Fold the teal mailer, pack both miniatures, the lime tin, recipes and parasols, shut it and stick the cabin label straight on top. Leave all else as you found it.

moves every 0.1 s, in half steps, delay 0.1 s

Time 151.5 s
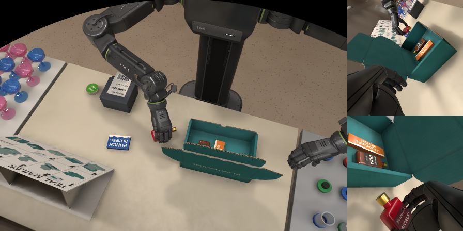C561 R492708351486598489548497412039t513511605i518562605m504562605r489561602l477558592e431663429 L598697317489595470599509491062t513497604i518423605m503423605r490423602l477422591e655650393

R593446482500454500500e536466447
R607472474499452498500
R620488468499450498500
R627496464499450498500
R631498463499448498500
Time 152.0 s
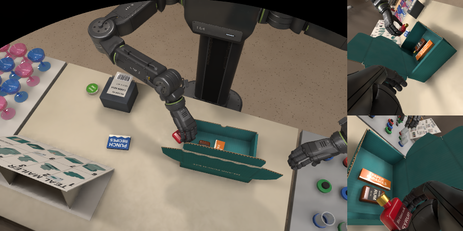C561 R512703346490598486572497431039t513511605i518562605m504562605r489562602l477558592e442659416 L598697317489595470599508491062t513497604i518423605m503423605r490423602l477422591e655650393

R633498464498450499500
R633498464498450499500
R629500465498450499500
R623508465498450501500
R608528470498458499500
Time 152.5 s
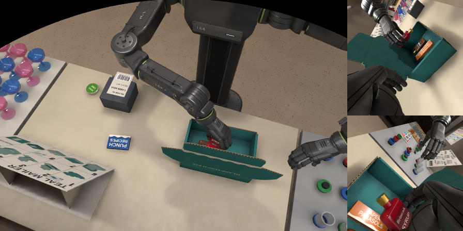C561 R539703337496599483592498461039t513511605i518562605m504562605r489562602l477558592e464662403 L598697317489595470599508491062t513497604i518423605m503423605r490423602l477422591e655650393

R587554476498466499500t498524495m500493498r501496499e601534474
R557590487e576548488
R528612496e552560499
R509606502e533558505
R501582502e521548508
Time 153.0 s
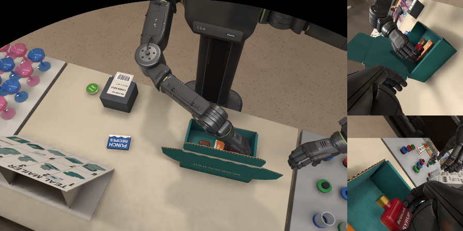C561 R551722334499598483597497476039t511511605i518562605m504562605r490562602l477558592e479671400 L598697317489595470599509491062t513497604i518423605m503423605r490423602l477422591e655650393

R497562503500500500500e518532505
R499550504t501518497i500490498m500495499r500497499
R499532502t500506500i500497500m500498500r500499500
R499518502t500499500i500501500m500501500r500501500l500501500
Rt500499500i500501500l500502500
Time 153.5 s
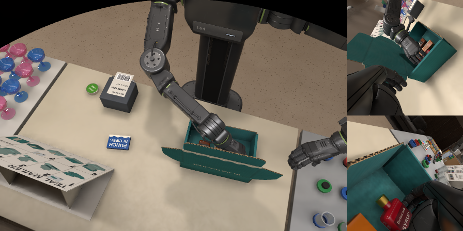C561 R551730334499599483597497476041t511509605i518562605m504563606r489563602l477558592e481676401 L598697317489595470599509491062t513497604i518423605m503423605r490423602l477422591e655650393

Rt500499500i500502500m500502500r500502500l500503500
Rt500498500i500503500m500503500r500503500l500503500
Rt500496500i500507500m500507500r500507500l500507500
Rt501497500r500507500l500512500
Rt501499500
Rt501502500
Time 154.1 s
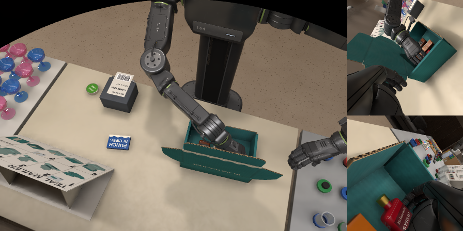C561 R551730334499598483597497476052t512505605i518570605m504570606r489570602l477569592e481676401 L598697317489595470599509491062t513497604i518423605m503423605r490423602l477422591e655650393

hold
hold
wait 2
R499472504t500501500
R499446504
R499412502
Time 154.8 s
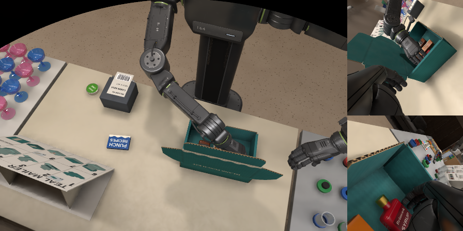C561 R551727334499598483597497476050t512508605i518570605m504570606r489571602l477573592e480674401 L598697317489595470599509491062t513497604i518423605m503423605r490423602l477422591e655650393

R495392504t500497500i499503500m500503500r500503500l499503500
R481384512500504500500t500492500i499509500m500509500r500508500l499508498
R461390522500510500500t500486500i500514500m500514500r500512500l499511496e440438503
R437414534500522500500i500511500r500510500
R415440544500534500500r500507500
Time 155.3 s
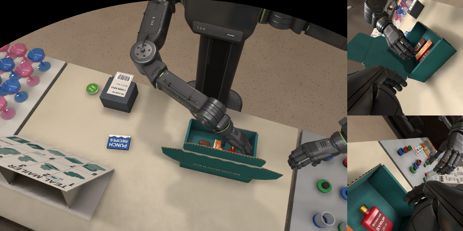C561 R546706336498598482596497471075t512496605i518584605m504583606r489582603l476583589e471663400 L598697317489595470599509491062t513497604i518423605m503423605r490423602l477422591e655650393

R397462554500544500500
R384470560500548500500
R379476564502548499500
R375476565502548499500e394478572
R375478565502548499500e400480578
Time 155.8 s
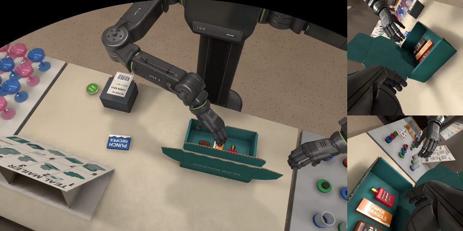C561 R524699347492598483582496442079t512494604i518585605m504585606r489585603l476584588e447657412 L598697317489595470599509491062t513497604i518423605m503423605r490423602l477422591e655649393

R375478563502548499500e410482582
R374480561502548499500e417486586
R374484553502550499500e426490587
R372500539502550499500e439494581
R368516521502550501500
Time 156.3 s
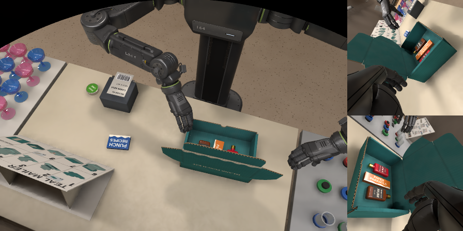C561 R498695358488598487557496418079t512494604i518585605m504585606r489585603l476584588e430654429 L598697317489595470599509491062t513497604i518423605m503423605r490423602l477422591e655649393

R367534502502550501500
R368542485501550502500
R368550479501548502500
R370552477501548502500
R370552477500548500500
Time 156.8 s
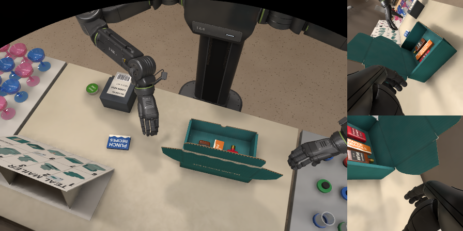C561 R471704356484598493526497404079t512494604i518585605m504585606r489585603l476584588e424658440 L598697317489595470599509491062t513497604i518423605m503423605r490423602l477422591e655650393

R370552477500550500500e493514519
R367554475498548501500
R374550477499546502500
R410538485499534502500
R450520492
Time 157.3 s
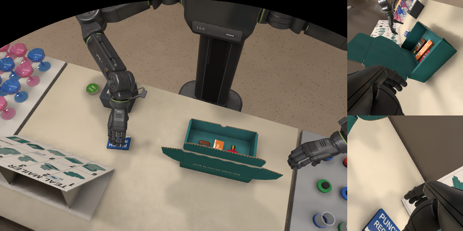C561 R446714351483599498494497400079t512494604i518585605m504585606r489585603l476584588e423661444 L598697317489595470599509491062t513497604i518423605m503423605r490423602l477422591e655650393

hold
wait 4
R501500502
hold
R502500501
hold
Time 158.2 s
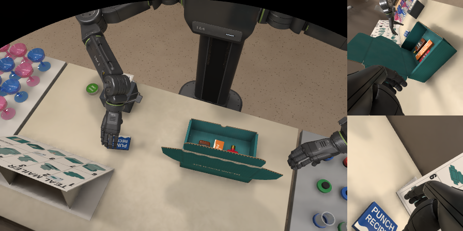C561 R444715351482598498491497400079t512494604i518585605m504585606r489585603l476584588e423662443 L598697317489595470599509491062t513497604i518423605m503423605r490423602l477422591e655650393

R501500502
hold
hold
R499542502
R497582505
R497598505
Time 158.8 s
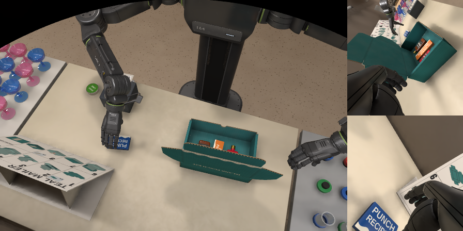C561 R444718351482598498491497400079t512494604i518585605m504585606r489585603l476584588e424664443 L598697317489595470599509491062t513497604i518423605m503423605r490423602l477422591e655650393

R497582505
R499550504
hold
hold
Rt500502500i500497500m500498500r500498500
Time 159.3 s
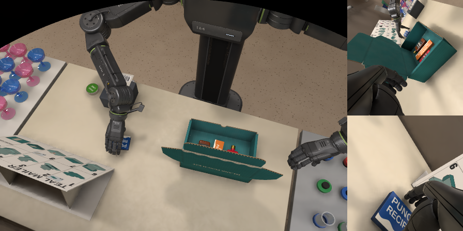C561 R444731351482598498491497400079t512494604i518585605m504585606r489585603l476584588e425669443 L598697317489595470599509491062t513497604i518423605m503423605r490423602l477422591e655650393

Rt500505500i500495500m500496500r500496500l500499501
hold
Rt500504500i500496500m500496500r500496500l500498501
Rt500504500i500496500m500496500r500496500l501496502
Rt500504500i500496500m500496500r500496500l500495502
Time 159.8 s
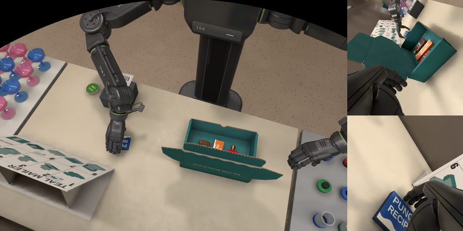C561 R444731351482598498491497400067t512500605i517578606m504580606r489580603l477581589e425669443 L598697317489595470599509491062t513497604i518423605m503423605r490423602l477422591e655650393

Rt500504500i500496500m500496500r500496500l500495502
Rt500504500i500496500m500495500r500496500
Rt500504500i500496500m500495500r500496500l500495501
Rt500504500i500496500m500495500r500496500l500493501
Rt500504500i500496500m500495500r500496500
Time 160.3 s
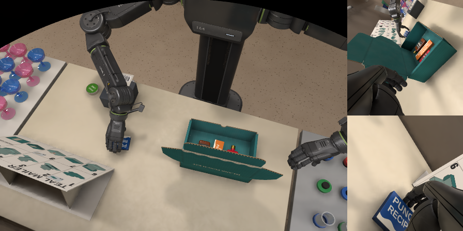C561 R444731351482598498491497400056t513505605i517572605m504573606r489574602l477574592e425669443 L598697317489595470599509491062t513497604i518423605m503423605r490423602l477422591e655650393

Rt500499500i501500500m500495500r500496500l500495500
Rt500503500i500499500m500499500r500494500
Rt501513500i500495500m500498500
Rt501523498i499490499m500496499
Rt501524497i500488499m500494499
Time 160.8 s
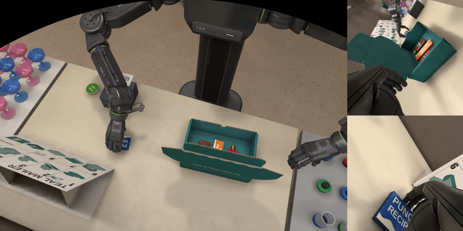C561 R444731351482598498491497400052t513506605i518571606m504571606r489568603l477568592e425669443 L598697317489595470599509491062t513497604i518423605m503423605r490423602l477422591e655650393

Rt501523496i500487498m500492498r500497500l500499500
hold
Ri500486499
Rt500523497
hold
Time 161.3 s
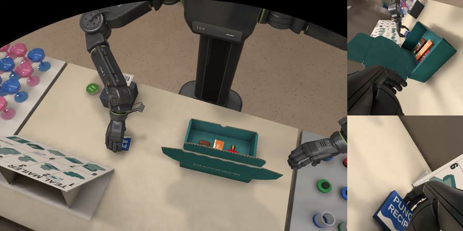C561 R444731351482598498491497400051t513508604i518571605m504571605r489568603l477567592e425669443 L598697317489595470599509491062t513497604i518423605m503423605r490423602l477422591e655650393

hold
R499476502
R501450502e495472497
R513418500
R528402502500496500500
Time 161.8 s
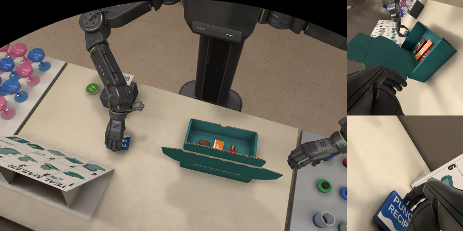C561 R444727351482598498491497400051t513507605i518571605m504571605r489567603l477567592e424666443 L597697317489595470599509491062t513497604i518423605m503423605r490423602l477422591e655650393

R545414503500484500500
R556438504502468499500
R571462506502456499500
R583470504500452500500r501497499
R593472505500450500500
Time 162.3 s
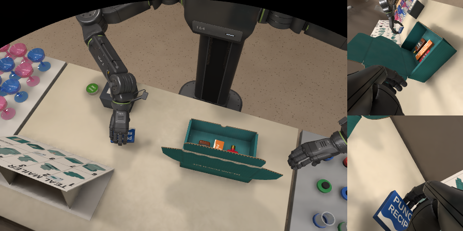C561 R454713351482598496508497400051t513507605i518570605m504571605r489567603l477567592e424661442 L598697317489595470599509491062t513497604i518423605m503423605r490423602l477422591e655650393

R597472504499452498500
R600472505499450498500e512486471
R600474505499450498500
R600474505500450500500
R597474504500452500500
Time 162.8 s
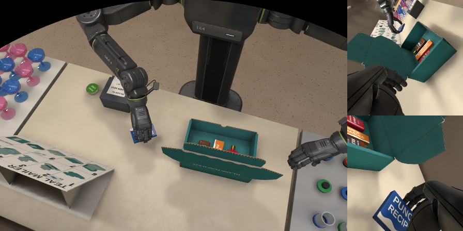C561 R475708351485598490542497409051t513507605i518570606m504571605r490567602l477567592e426659436 L598697317489595470599509491062t513497604i518423605m503423605r490423602l477422591e655650393

R595478503500452500500
R592480500500450500500
R596484492499450498500
R600488486501450498500
R601492480499452498500e552498436
